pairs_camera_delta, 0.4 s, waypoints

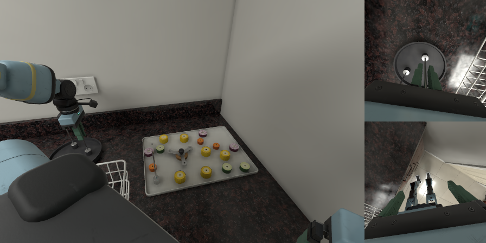R 246 239 245, 3 81 59, 82 32 -48, 110. L -425 60 686, 1 83 56, 21 54 -81, 15. Base. Head 35 34. Camera 554, 0 -83 -56

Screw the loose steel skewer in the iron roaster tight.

R: position x=+0 y=+0 z=+0 | L: position x=+0 y=-1 z=+0 rotation rx=+0.0 ry=-35.8 rz=-24.2 | base forward=+0 left=+0 turn_left=+0.0 | head pan=-0.1 tilt=+0.0
